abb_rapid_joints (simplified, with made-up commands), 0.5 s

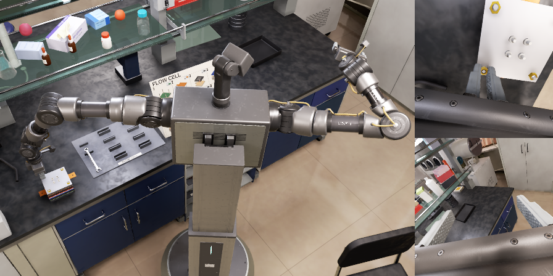R joints 61 113 -20 139 -62 -16 -28, 405 -541 643, 93 -22 -29, -28 -94 -18, 110. L joints 17 94 -101 67 -7 27 -155, 84 806 90, 0 0 -100, -88 -48 0, 12. Torso joints 926. Base. Camera -1045 56 1710, 65 -1 -76, 3 -100 3
T_ROB_R: MoveAbsJ [61.3,112.9,-19.7,139.5,-61.6,-16.1,-28.3], v10, fine, tool0;
T_ROB_R: g_MoveTo 110.0;
T_ROB_L: MoveAbsJ [17.4,94.4,-100.8,67.3,-7.1,26.9,-155.3], v10, fine, tool0;
T_ROB_L: g_MoveTo 11.6;
Set_torso [926.0];
Set_base [0.0,0.0,0.0];

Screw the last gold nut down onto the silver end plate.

T_ROB_R: MoveAbsJ [61.4,112.9,-19.8,139.4,-61.6,-16.0,-28.3], v10, fine, tool0;
T_ROB_L: MoveAbsJ [18.2,94.4,-101.6,67.3,-7.1,26.8,-143.9], v10, fine, tool0;
T_ROB_L: g_MoveTo 26.5;
